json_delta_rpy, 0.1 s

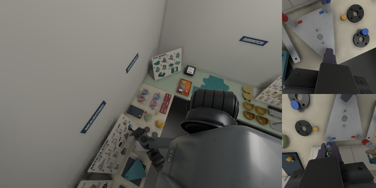R 235 -119 76, 1 0 -100, -14 99 0, 18. L 107 -70 42, 34 -22 -91, -55 -84 0, 0. Base. Camera 188 -58 1019, 21 -43 -88, -90 -43 0

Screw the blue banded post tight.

{"right": {"position": {"x": -0.6, "y": -0.6, "z": 0.4}, "rotation": {"roll": 0.1, "pitch": 0.0, "yaw": -6.0}, "grip": 0.00}}
